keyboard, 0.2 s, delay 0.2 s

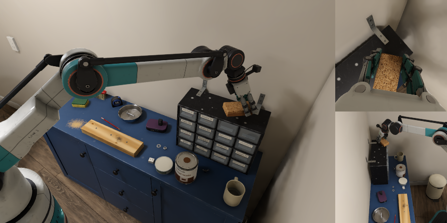R 331 594 718, 45 89 5, 12 -1 -99, 61. Camera 974, 0 66 75, 100 0 0

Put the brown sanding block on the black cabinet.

> d4 f5 w12 x10
